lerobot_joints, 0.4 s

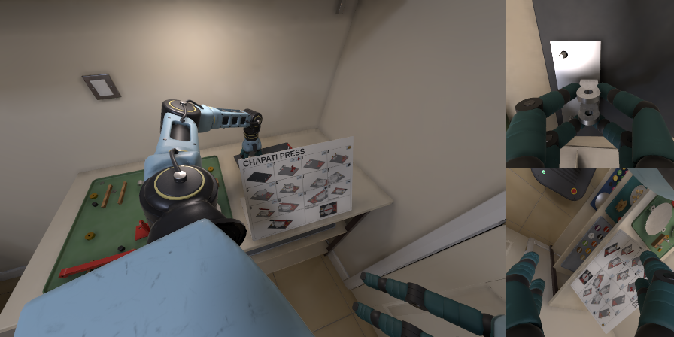R joints 143 45 -105 137 -45 59 144, 263 -25 1157, 1 39 -92, -48 81 34, 112, tips 19 -66 131, 19 66 131, -19 66 131, -19 -66 131. L joints 78 84 -101 71 -80 70 -25, 386 588 871, -3 -7 -100, 99 -17 -2, 15, tips 19 14 130, 19 -17 130, -19 -5 129, -19 4 129. Torso joints 733. Base. Head 60 46. Camera 93 72 1435, 35 60 -72, 87 -50 0
{"right_j1.pos": 142.9, "right_j2.pos": 45.5, "right_j3.pos": -105.3, "right_j4.pos": 137.3, "right_j5.pos": -45.2, "right_j6.pos": 58.6, "right_j7.pos": 144.0, "right_grip.pos": 100, "right_thumb_x.pos": 18.6, "right_thumb_y.pos": -66.0, "right_thumb_z.pos": 131.1, "right_index_x.pos": 18.6, "right_index_y.pos": 65.8, "right_index_z.pos": 131.2, "right_middle_x.pos": -18.6, "right_middle_y.pos": 65.8, "right_middle_z.pos": 131.2, "right_ring_x.pos": -18.6, "right_ring_y.pos": -65.9, "right_ring_z.pos": 131.1, "left_j1.pos": 78.2, "left_j2.pos": 84.0, "left_j3.pos": -101.5, "left_j4.pos": 71.0, "left_j5.pos": -79.7, "left_j6.pos": 70.4, "left_j7.pos": -25.1, "left_grip.pos": 13, "left_thumb_x.pos": 19.1, "left_thumb_y.pos": 14.2, "left_thumb_z.pos": 130.4, "left_index_x.pos": 18.6, "left_index_y.pos": -16.8, "left_index_z.pos": 130.5, "left_middle_x.pos": -18.6, "left_middle_y.pos": -4.9, "left_middle_z.pos": 129.0, "left_ring_x.pos": -18.6, "left_ring_y.pos": 4.2, "left_ring_z.pos": 128.7, "t1.pos": 733.2, "forward.pos": 0.0, "left.pos": 0.0, "turn_left.pos": 0.0, "pan.pos": 60.0, "tilt.pos": 45.7}

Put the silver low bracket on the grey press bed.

{"right_j1.pos": 142.9, "right_j2.pos": 45.5, "right_j3.pos": -105.3, "right_j4.pos": 137.3, "right_j5.pos": -45.2, "right_j6.pos": 58.6, "right_j7.pos": 144.0, "right_grip.pos": 100, "right_thumb_x.pos": 18.6, "right_thumb_y.pos": -65.8, "right_thumb_z.pos": 131.2, "right_index_x.pos": 18.6, "right_index_y.pos": 65.7, "right_index_z.pos": 131.2, "right_middle_x.pos": -18.6, "right_middle_y.pos": 65.7, "right_middle_z.pos": 131.2, "right_ring_x.pos": -18.6, "right_ring_y.pos": -65.7, "right_ring_z.pos": 131.2, "left_j1.pos": 76.9, "left_j2.pos": 83.0, "left_j3.pos": -101.9, "left_j4.pos": 70.0, "left_j5.pos": -79.1, "left_j6.pos": 68.8, "left_j7.pos": -25.4, "left_grip.pos": 0, "left_thumb_x.pos": 18.9, "left_thumb_y.pos": -12.5, "left_thumb_z.pos": 116.8, "left_index_x.pos": 19.6, "left_index_y.pos": 25.4, "left_index_z.pos": 99.8, "left_middle_x.pos": -18.6, "left_middle_y.pos": 31.5, "left_middle_z.pos": 99.1, "left_ring_x.pos": -18.6, "left_ring_y.pos": -31.7, "left_ring_z.pos": 99.0, "t1.pos": 733.2, "forward.pos": 0.1, "left.pos": -0.1, "turn_left.pos": 0.0, "pan.pos": 60.0, "tilt.pos": 45.7}
